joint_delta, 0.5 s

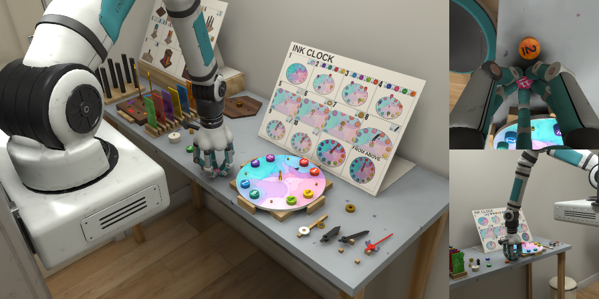R joints -28 53 109 0 19 68, 473 222 15, -1 0 -100, 76 -64 0, 18, tips 0 -16 145, 16 -5 146, 10 14 146, -10 14 146, -16 -5 146. Torso joints 812. Base. Camera -62 -584 721, 48 68 -55, 79 -61 -7

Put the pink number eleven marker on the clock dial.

R535446502503550375486t500523485i468510475m481473474r521472474l532510475
